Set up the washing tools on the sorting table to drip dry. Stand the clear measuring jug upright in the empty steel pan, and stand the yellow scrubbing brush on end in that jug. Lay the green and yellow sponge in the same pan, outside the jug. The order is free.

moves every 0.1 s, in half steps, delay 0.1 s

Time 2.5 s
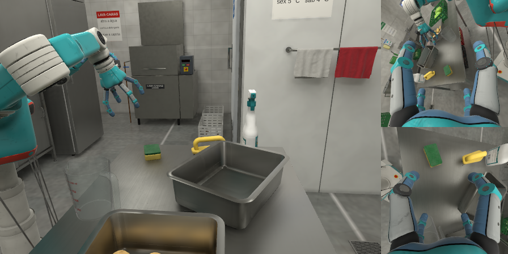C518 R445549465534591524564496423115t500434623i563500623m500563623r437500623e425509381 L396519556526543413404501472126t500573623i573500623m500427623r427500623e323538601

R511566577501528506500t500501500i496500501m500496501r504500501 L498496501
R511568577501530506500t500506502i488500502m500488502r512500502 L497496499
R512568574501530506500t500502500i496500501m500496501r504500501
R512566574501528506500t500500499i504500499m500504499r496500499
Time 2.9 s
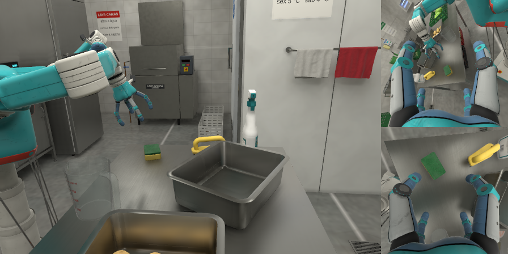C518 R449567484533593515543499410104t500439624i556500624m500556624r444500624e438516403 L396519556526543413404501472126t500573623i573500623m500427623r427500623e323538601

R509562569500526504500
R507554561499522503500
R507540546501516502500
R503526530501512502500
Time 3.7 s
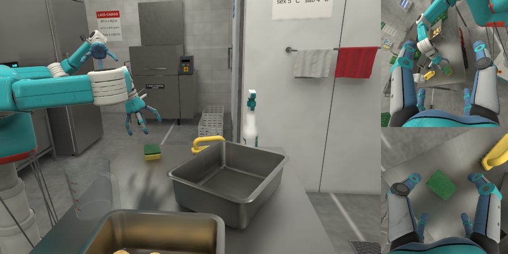C518 R452583501532595507522500402111t500438623i562500623m500562623r438500623e444528427 L396519556526542413404500472126t500573623i573500623m500427623r427500623e323538601

hold
hold
R496494497
hold
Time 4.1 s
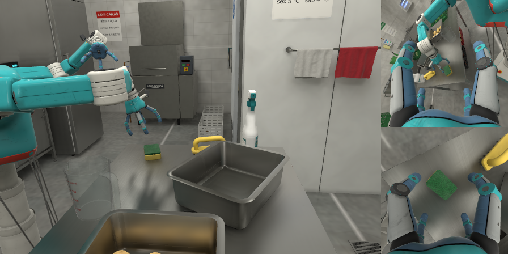C518 R452583501532595507522500402111t500438623i562500623m500562623r438500623e444528427 L396519556526542413404500472126t500573623i573500623m500427623r427500623e323538601

R499494498
hold
hold
R501512497
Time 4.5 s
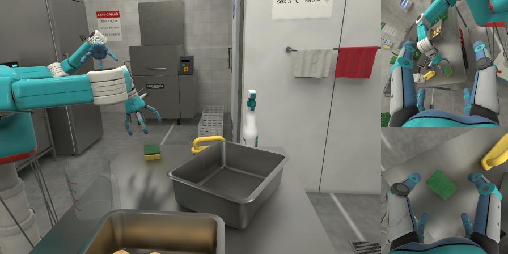C518 R452582501532595507522500402111t500438623i562500623m500562623r438500623e444528427 L396519556526542413404500472126t500573623i573500623m500427623r427500623e323538601

R503532496
R507554496
R512568497
R513574498
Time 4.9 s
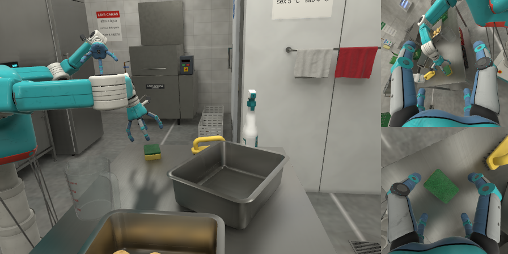C518 R453591501532595507522500402111t500438623i562500623m500562623r438500623e444531427 L396519556526542413404500472126t500573623i573500623m500427623r427500623e323538601

R513572498
R509554500
R505536502
R502518499
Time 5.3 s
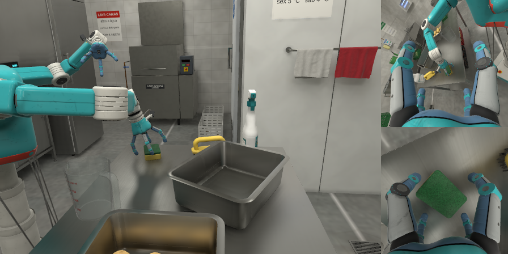C518 R456605501532595507522500402111t500438623i562500623m500562623r438500623e444539427 L396519556526542413404500472126t500573623i573500623m500427623r427500623e323538601

hold
hold
Rt500506500i495500500m500495500r505500500
R500498500t500514500i487500500m500487500r513500500
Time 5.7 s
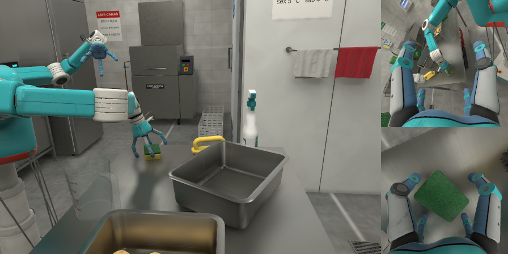C518 R456607501532595507522500402111t500438623i562500623m500562623r438500623e444541427 L396519556526542413404500472126t500573623i573500623m500427623r427500623e323538601

R500500500r513500500e500496500
R497500499i488500500m500488500r512500500e500496500
R497500499i488500500m500488500r512500500e500500500
Rt500503500i495500500m500494500r505500500e500502500
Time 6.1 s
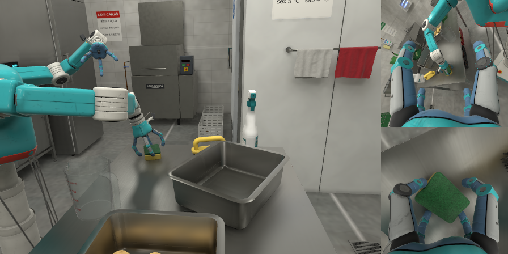C518 R456607501532595507522500402086t500450623i548500623m500550623r452500623e444540428 L396519556526542413404501472126t500573623i573500623m500427623r427500623e323538601

Rt500506500i495500500m500495500r505500500
R497500499t500509500i497500500m500495500
R497502499t500504500
R499502498t500505500
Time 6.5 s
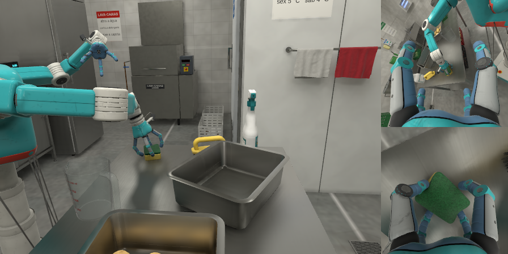C518 R456608501532595507522500402080t500454623i542500623m500547623r458500623e444540428 L396519556526542413404500472126t500573623i573500623m500427623r427500623e323538601

R499502498t500505500
R499502498m500495500
R499502498
R499502498i495500500m500494500r505500500
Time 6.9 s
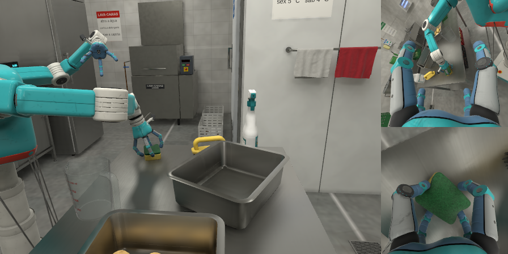C518 R456608501532594507522500402078t500456623i541500623m500547623r459500623e444541428 L396519556526542413404501472126t500573623i573500623m500427623r427500623e323538601

Rt500508499i488500498m500487499r512500498
R499502498t500513498i482500496m500480497r518500496
Rt500514498i483500496m500480497r517500496
Ri489500498m500485498r512500498
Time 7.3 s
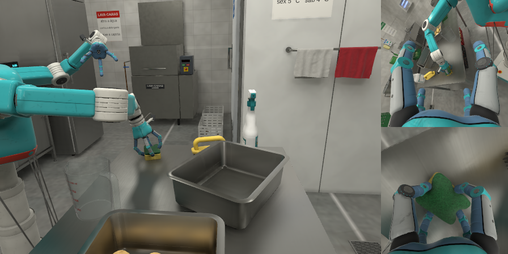C518 R456608501532594507522500402069t500459623i533500622m500542623r466500622e444541428 L396519556526542413404501472126t500573623i573500623m500427623r427500623e323538601

Rt500508499i494500499m500490499r507500499
Rt500506499i497500500m500493499r505500499
R499498498t500504500i500500501m500495500r502500500
R499482498t500503500i500500501m500496500r501500500
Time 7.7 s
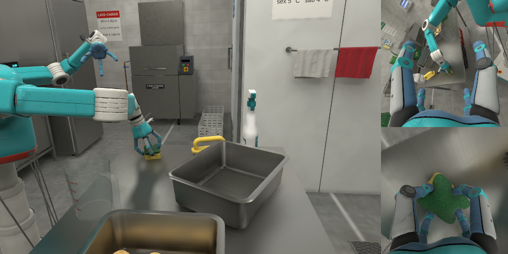C518 R456608501532594507522500402062t500463623i529500622m500538622r469500622e444541428 L396519556526542413404501472126t500573623i573500623m500427623r427500623e323538601

R500462496t500503500i500500501m500497500
R508440485r502500500
R518428469t500503500i500500499m500496500
R533434444500502500500i501500500r502500500
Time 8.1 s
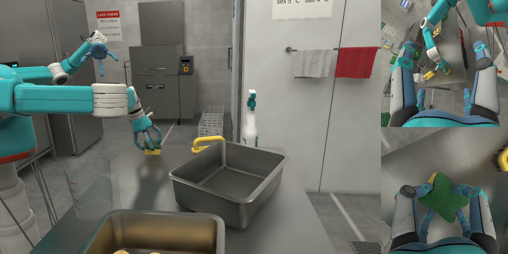C518 R457600499532595507522500402066t500461623i530500623m500541623r466500623e444537426 L396519556526542413404500472126t500573623i573500623m500427623r427500623e323538601

R548446425
R555456416500502500500m500495499
R555460413500502500500i501500500
R555466411500504500500
